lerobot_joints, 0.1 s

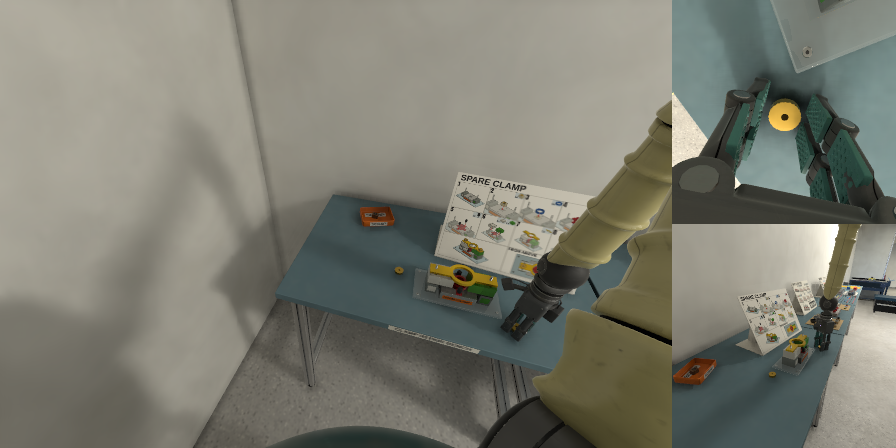R joints 157 40 -53 129 -25 -6 -48, 298 -645 20, 0 -1 -100, 20 -98 1, 38. Torso joints 687. Base. Camera 129 -35 697, 71 -30 -63, -39 -92 0
{"j1.pos": 156.7, "j2.pos": 40.0, "j3.pos": -52.8, "j4.pos": 129.2, "j5.pos": -25.4, "j6.pos": -5.6, "j7.pos": -48.4, "grip.pos": 34, "t1.pos": 687.5, "forward.pos": 0.0, "left.pos": 0.0, "turn_left.pos": 0.0}

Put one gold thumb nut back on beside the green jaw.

{"j1.pos": 156.9, "j2.pos": 40.0, "j3.pos": -53.0, "j4.pos": 129.2, "j5.pos": -25.5, "j6.pos": -5.7, "j7.pos": -48.5, "grip.pos": 18, "t1.pos": 687.5, "forward.pos": 0.0, "left.pos": 0.0, "turn_left.pos": 0.0}
